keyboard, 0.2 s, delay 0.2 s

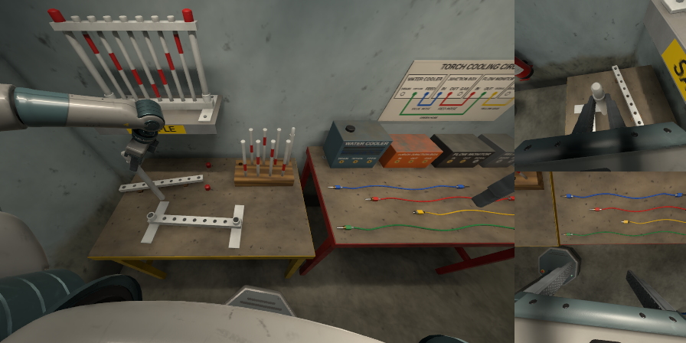R 584 344 194, 0 100 0, 99 0 -15, 128. L -465 483 444, -59 81 0, 0 0 100, 24. Base. Camera 826, 0 76 65, 100 0 0

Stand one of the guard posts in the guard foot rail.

L> a6 r4 s3 e8 x23
